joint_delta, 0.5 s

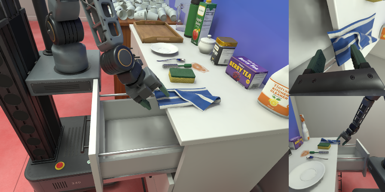R joints 60 23 125 79 36 -38, 369 -319 806, 67 -1 -74, 74 0 67, 66. Torso joints 369. Camera 219 -758 1158, 19 78 -60, 98 -19 7

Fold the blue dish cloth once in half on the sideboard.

R489510491511496499500
